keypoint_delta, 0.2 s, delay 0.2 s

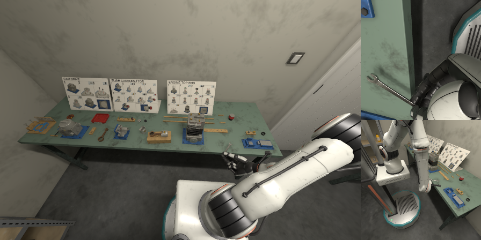R 314 806 365, -78 8 62, 5 100 -5, 0, tips 22 57 176, 33 75 177, 9 76 178, -14 59 80, -31 59 73. Base. Head 3 49. Camera 1632, 0 76 65, 100 0 0

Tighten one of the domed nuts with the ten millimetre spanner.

R500454500501500499501500499t501526489i497488495m498486493r499503499l500501499 B500500500 E501500
